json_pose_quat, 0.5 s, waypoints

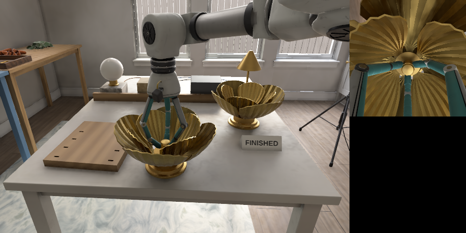R 391 -321 75, 1 0 -100, 62 79 0, 23, tips 0 -18 198, 15 9 199, -15 9 199. Base. Camera -160 -340 418, 90 -1 -43, -2 -100 -1
{"arm": {"position": [0.391, -0.321, 0.075], "rotation": [0.002, 0.327, 0.945, 0.001], "gripper": 0.023, "thumb": [0.000, -0.018, 0.198], "index": [0.015, 0.009, 0.199], "middle": [-0.015, 0.009, 0.199]}, "base": [0.000, 0.000, 0.000]}

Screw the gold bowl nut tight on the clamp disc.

{"arm": {"position": [0.391, -0.321, 0.074], "rotation": [0.000, 0.054, 0.999, 0.001], "gripper": 0.026, "thumb": [0.000, -0.019, 0.198], "index": [0.017, 0.010, 0.199], "middle": [-0.017, 0.009, 0.199]}}
